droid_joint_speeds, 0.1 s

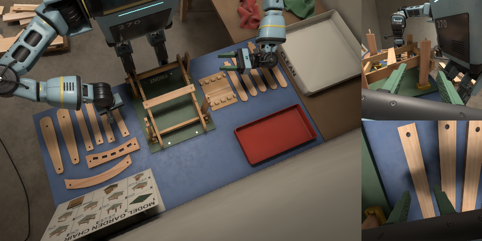R joints 115 56 -122 129 -108 67 72, 351 -249 49, 0 0 -100, 9 -100 0, 45. L joints 80 72 -88 93 -11 86 -127, 352 276 173, -35 -94 -2, -92 34 -19, 60. Torso joints 451. Base. Camera 782 -126 1112, -25 13 -96, 38 93 3

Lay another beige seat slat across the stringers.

[-0.16, -0.05, -0.03, -0.09, -0.15, -0.09, 0.03, 0.59, 0.00, 0.01, 0.00, 0.01, 0.00, 0.00, 0.00, 0.46, 0.000, 0.000, 0.000, 0.00]
